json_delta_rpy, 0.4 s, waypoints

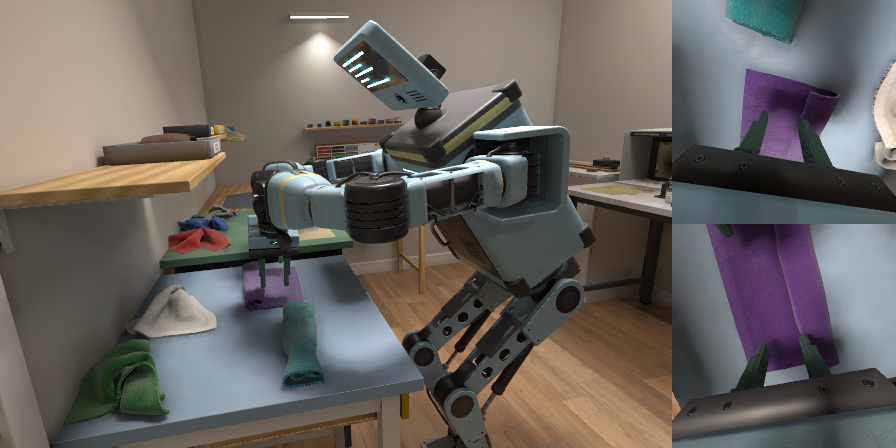R 567 -76 811, 6 22 -97, 100 0 6, 43. L 561 77 809, 6 -11 -99, 100 0 6, 43. Base. Camera 566 949 1162, -17 -95 -25, -98 19 -5

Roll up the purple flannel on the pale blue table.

{"right": {"position": {"x": -33.1, "y": 0.1, "z": -10.4}, "rotation": {"roll": 0.0, "pitch": 3.3, "yaw": -0.2}}, "left": {"position": {"x": -25.7, "y": -0.4, "z": -9.6}, "rotation": {"roll": -0.1, "pitch": 3.3, "yaw": 0.0}}}
